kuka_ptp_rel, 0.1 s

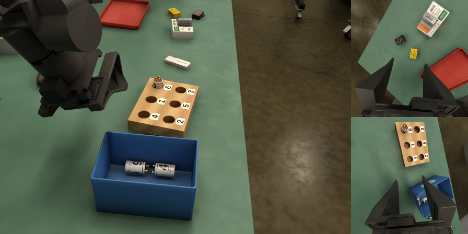R joints -13 -11 123 50 68 80, 354 -259 121, 36 30 -88, 93 -5 37, 60. L joints -10 -19 128 52 86 117, 346 301 109, 33 -1 -95, -76 -60 -26, 75. Camera 548 -730 485, -12 75 -65, 98 20 5

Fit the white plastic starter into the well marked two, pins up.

R: PTP_REL {A1 3.22, A2 1.46, A3 -1.82, A4 -0.26, A5 1.60, A6 -3.84}
